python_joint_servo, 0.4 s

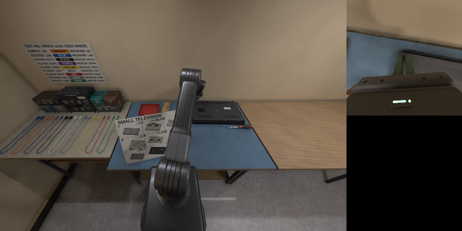R joints 12 71 41 12 50 -33, 806 -194 71, 33 9 -94, 25 -97 0, 8. Torso joints 513. Base. Head 0 45. Camera -85 -1 757, 71 0 -71, 0 -100 0
arm.servo_j([0.218, 1.243, 0.722, 0.210, 0.869, -0.582])
arm.gripper.move(0.008)
torso.move(0.513)
base.move(0.000, 0.000, 0.000)
head.move(0.001, 0.785)

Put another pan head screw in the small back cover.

arm.servo_j([0.216, 1.251, 0.721, 0.203, 0.864, -0.580])
arm.gripper.move(0.000)
